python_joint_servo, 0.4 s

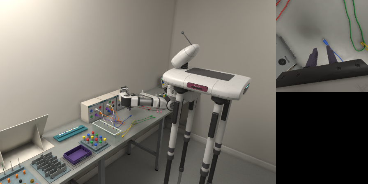R joints -47 92 96 100 75 73 -118, 739 -85 92, -7 -28 -96, -93 36 -4, 29. Torso joints 674. Base. Camera -394 1360 966, 54 -76 -35, -80 -60 6
arm.servo_j([-0.828, 1.611, 1.678, 1.750, 1.313, 1.276, -2.066])
arm.gripper.move(0.029)
torso.move(0.674)
base.move(0.000, 0.000, 0.000)

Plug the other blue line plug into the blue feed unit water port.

arm.servo_j([-0.885, 1.649, 1.713, 1.891, 1.384, 1.101, -2.658])
